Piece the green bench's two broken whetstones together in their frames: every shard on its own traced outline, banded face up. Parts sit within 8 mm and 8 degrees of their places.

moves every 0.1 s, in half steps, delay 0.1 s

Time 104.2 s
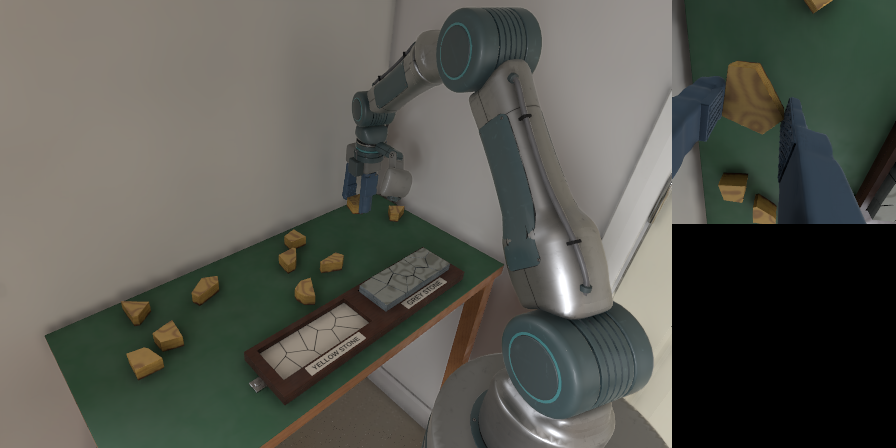C533 R527643484500600500542501409051e557528406

R472474399500596502500
R472486399498598502500
R474492399498598500500
R474496399500596500500
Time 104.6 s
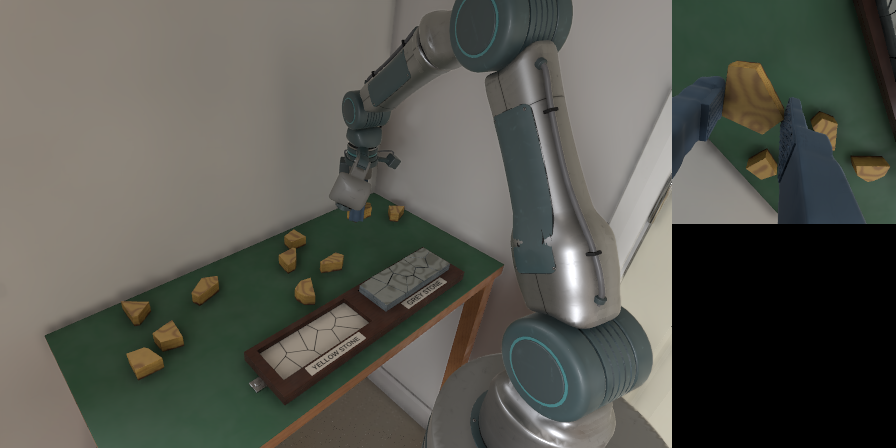C533 R521639464500600501475501403051e557519392

R474496399500596500500
R472496399500598502500
R473496401500598502500
R474496399500598502500
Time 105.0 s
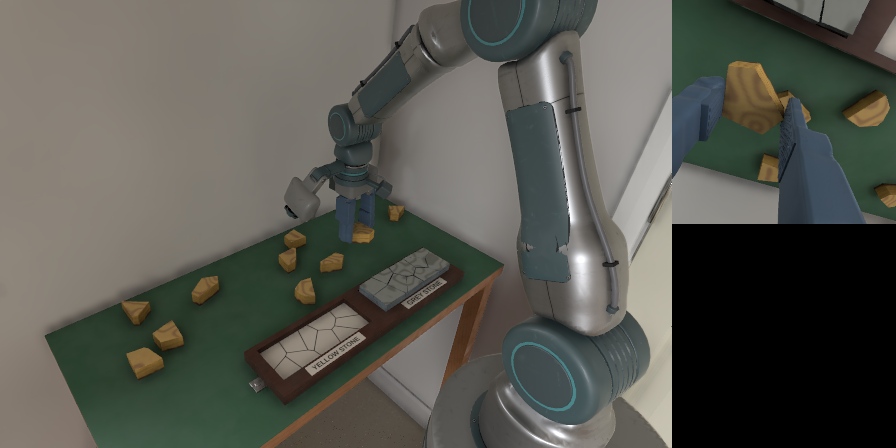C533 R515639444500600501419501441051e557514381

R474498399500596500500
R472502399500596500500
R471506401500596500500
R473514401500598502500
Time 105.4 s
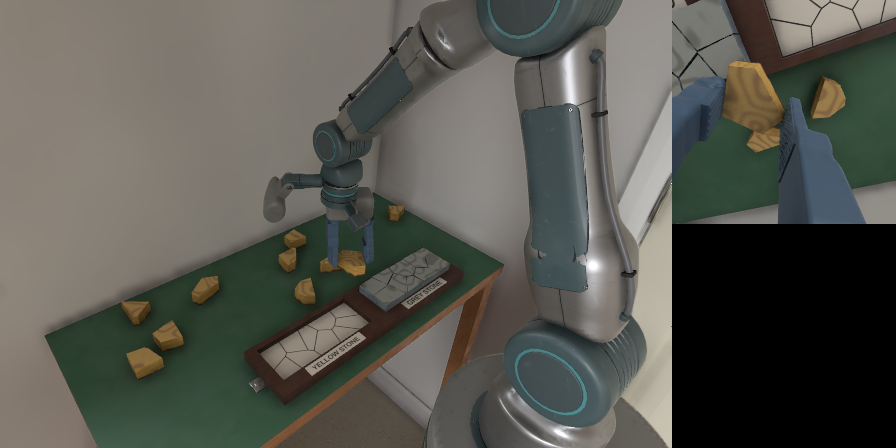C533 R509640424501600501400501506051e557511371

R475520403500594502500
R478524414500582502500
R481524430498568500500
R488520455498544500500
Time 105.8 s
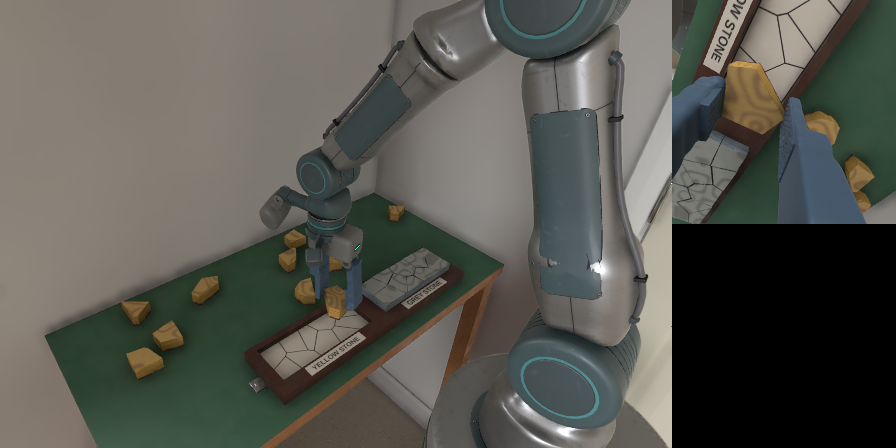C533 R504644405501600501423500563051e555510365

R494512477498524500500
R499504492
hold
hold
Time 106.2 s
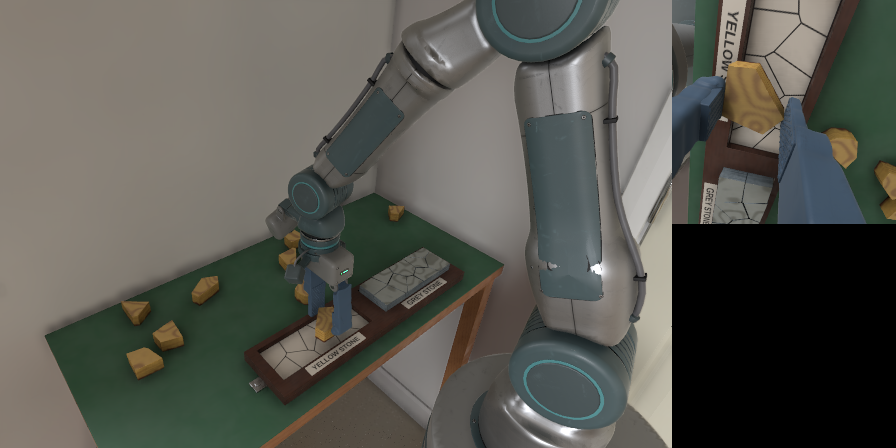C533 R503647400501600500434501575051e553510365

hold
R500504498
R500514498
R500520498
R502520498
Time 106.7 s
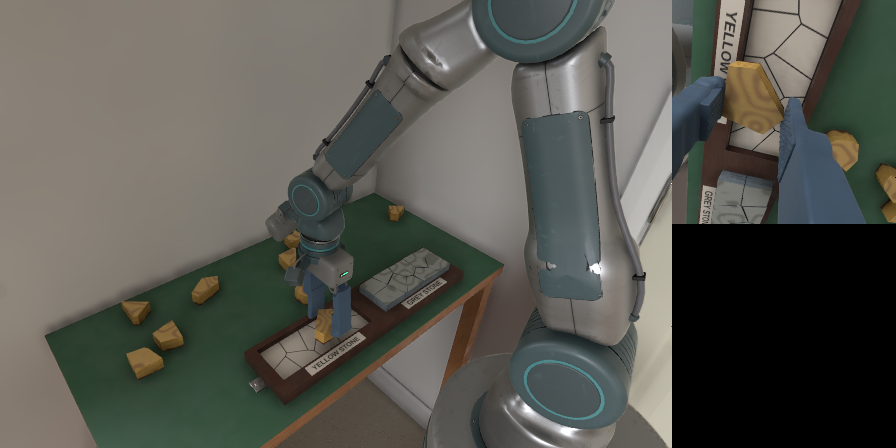C533 R503649400501600500434501575051e551511367

R502516498
R502512498
R502510498
R502508498
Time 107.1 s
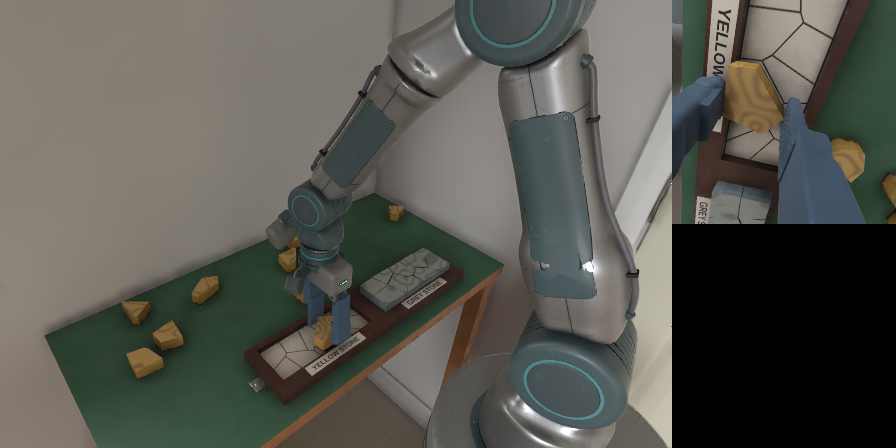C533 R503653400501600500434501575051e549512368

R502506498
R502504498
R502502498
hold
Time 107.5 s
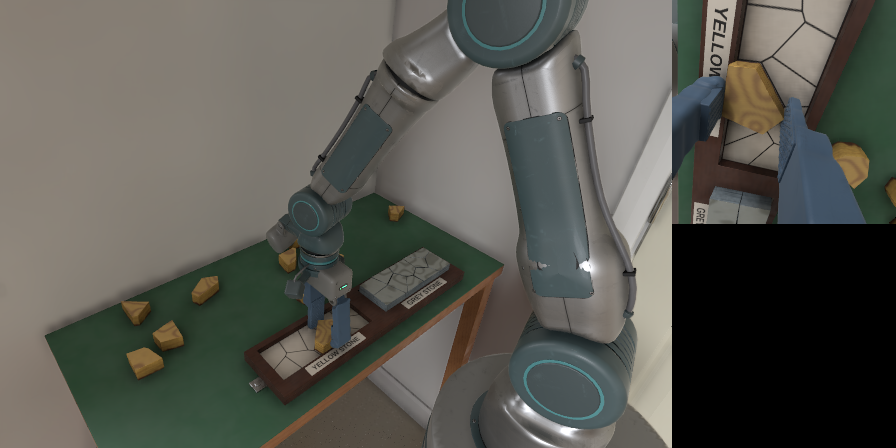C533 R503655400501600500434501575051e548513369

hold
R502498498502502500510
R502498498502502500506
R502498498500500500500
